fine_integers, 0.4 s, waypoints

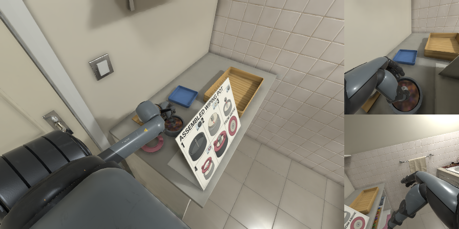R 485 -295 379, 45 65 -61, 88 -44 18, 96, tips 17 -13 122, 29 106 123, 6 107 125, -18 107 121. L 507 349 103, 33 -35 -88, -72 -69 0, 41, tips 17 -18 123, 26 -76 124, 6 -76 125, -13 -40 67. Base. Head 38 49. Camera 111 47 695, 51 40 -76, 61 -79 0
48491,-29482,37897,-21184,-14384,-11811,9600,1685,-1260,12197,2906,10595,12350,560,10687,12460,-1797,10678,12109,50668,34942,10321,26372,-11254,6787,4136,1670,-1778,12337,2615,-7554,12445,560,-7576,12464,-1312,-4036,6661,0,0,0,6594,8618

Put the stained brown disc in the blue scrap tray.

48486,-29475,37902,-21185,-14385,-11812,9600,1683,-1259,12197,2905,10593,12350,560,10686,12460,-1797,10676,12109,50708,34948,6545,26413,-11306,6862,2787,1796,-2939,12225,2606,-6964,12445,560,-6944,12343,-1312,-4037,6446,-3,8,3,6590,8616
